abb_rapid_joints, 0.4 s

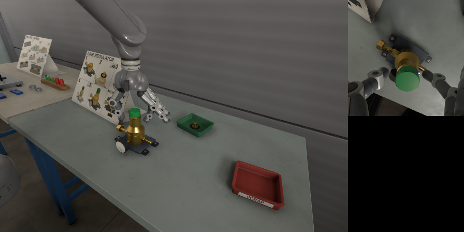R joints 61 18 35 114 -29 61 45, 459 -243 125, 0 0 -100, 14 -99 0, 70, tips 0 -48 176, 30 119 162, 0 45 178, -30 124 157. Torso joints 751. Base. Camera -55 -490 441, 86 16 -49, 21 -98 5
MoveAbsJ [61.5,17.9,34.5,114.2,-29.0,60.7,45.3], vmax, fine, tool0;
g_MoveTo 69.6;
Set_thumb [0.0,-47.9,175.9];
Set_index [30.3,118.7,162.2];
Set_middle [0.0,44.9,177.7];
Set_ring [-30.3,124.4,157.0];
Set_torso [751.5];
Set_base [0.0,0.0,0.0];

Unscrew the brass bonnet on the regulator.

MoveAbsJ [61.1,18.4,34.4,113.7,-29.4,60.8,45.1], vmax, fine, tool0;
g_MoveTo 53.9;
Set_thumb [0.0,-39.6,176.0];
Set_index [30.3,123.7,157.5];
Set_middle [0.0,36.3,177.8];
Set_ring [-30.3,124.3,157.1];
Set_base [0.1,0.0,0.0];
